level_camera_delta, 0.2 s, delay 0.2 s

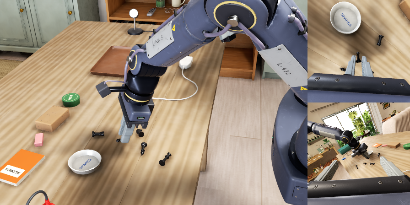R 134 379 952, -68 7 -73, -66 35 66, 110. L -90 543 729, -31 95 9, -26 -17 95, 15. Camera 1385, -2 53 85, 100 3 0

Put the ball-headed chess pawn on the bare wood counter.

R500500500 L492521503501499500498
